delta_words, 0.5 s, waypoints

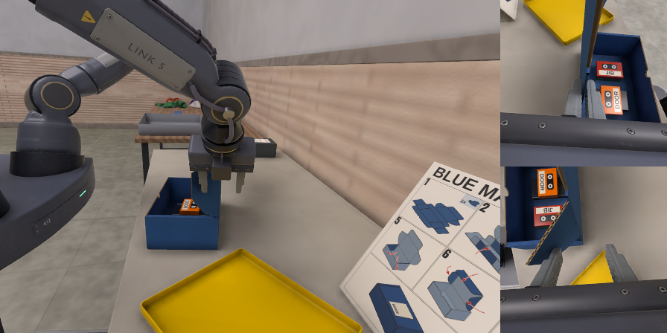R -44 218 515, -4 85 52, 100 0 8, 57. L -70 222 765, 4 59 -81, -100 0 -5, 5. Base. Camera 397, 2 32 95, 100 -6 0

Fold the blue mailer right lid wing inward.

R left 22 down 3 away 57 tipaway 19 tipleft 2 close 32 L right 2 away 1 ccw 2 close 5 B500500500
